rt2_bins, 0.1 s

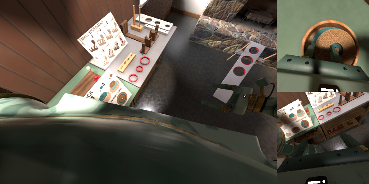R 318 -280 334, 36 73 -58, 87 -49 -7, 110. L -345 508 99, -9 53 -84, 98 19 1, 47. Base. Camera 78 13 737, 39 9 -92, 22 -97 0

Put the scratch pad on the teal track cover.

0 128 128 128 128 128 128 0 128 128 126 128 128 128 168 128 128 128
